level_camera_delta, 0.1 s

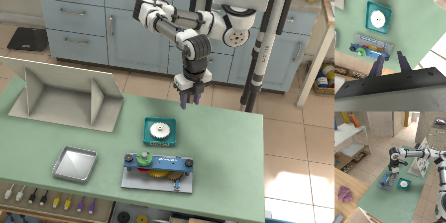R 127 896 911, 1 100 0, 88 -1 48, 39. Base. Camera 2008, 4 72 69, 100 -6 0

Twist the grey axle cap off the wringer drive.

R449509470499464502498 B500500500
